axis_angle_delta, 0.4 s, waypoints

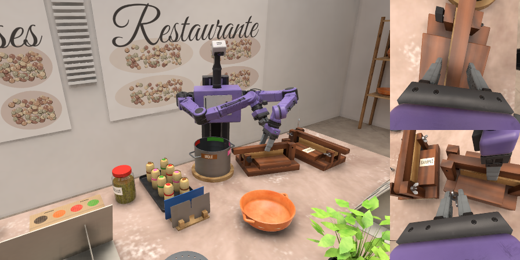R 426 281 174, 54 40 -74, 60 -80 0, 18. L 575 228 119, 6 -32 -94, -98 -20 0, 60. Base. Camera 1898 -143 752, -93 -1 -37, 0 100 -3

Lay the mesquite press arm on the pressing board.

right position: 0.0 -1.3 0.6; rotation: 0.31 -0.87 0.38 6.8; gripper: 0.0
left position: -0.1 -0.1 2.5; rotation: 0.73 0.11 -0.67 0.7
